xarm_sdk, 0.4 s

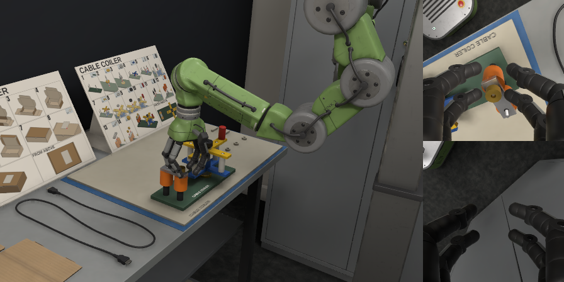R 117 -613 160, 0 1 -100, 65 -76 0, 36, tips 18 -26 147, 18 26 147, -18 26 147, -18 -26 147. L 400 195 126, 1 0 -100, 60 80 0, 27, tips 18 22 146, 18 -22 147, -18 -22 147, -18 22 147. Base. Camera -95 1259 737, 34 -85 -41, -91 -40 7
right.set_servo_cartesian([116.9, -613.1, 160.0, -179.8, -0.4, 40.6])
right.set_gripper_position(242)
right.move_thumb(18.3, -26.0, 146.9)
right.move_index(18.4, 26.0, 146.7)
right.move_middle(-18.4, 26.5, 146.6)
right.move_ring(-18.4, -26.2, 146.5)
left.set_servo_cartesian([400.3, 195.1, 126.1, 179.7, 0.2, 143.3])
left.set_gripper_position(184)
left.move_thumb(18.2, 21.8, 146.4)
left.move_index(18.4, -21.5, 146.5)
left.move_middle(-18.4, -22.0, 146.8)
left.move_ring(-18.4, 22.0, 147.0)
base.move(0.0, 0.0, 0.0)

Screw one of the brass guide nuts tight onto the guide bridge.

right.set_servo_cartesian([117.0, -613.2, 159.9, -179.8, -0.4, 40.6])
right.move_index(18.4, 25.8, 146.9)
right.move_middle(-18.4, 26.8, 146.9)
right.move_ring(-18.4, -25.9, 146.4)
left.set_servo_cartesian([397.3, 179.5, 125.3, 180.1, 0.2, 192.9])
left.move_thumb(18.2, 21.2, 146.2)
left.move_index(18.4, -21.6, 146.4)
left.move_middle(-18.4, -22.1, 146.4)
left.move_ring(-18.4, 21.9, 146.5)
